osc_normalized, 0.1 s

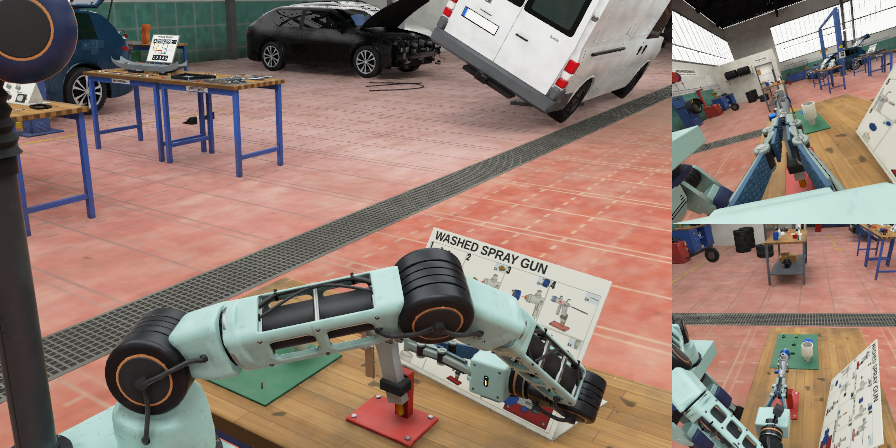R 477 -124 175, 0 100 0, 100 0 -1, 8. Base. Camera -471 -679 743, 75 58 -31, 61 -79 0

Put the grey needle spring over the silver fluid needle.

[0.000, 0.006, 0.000, 0.000, 0.000, 0.000, 1.00, 0.000, 0.000, 0.000]
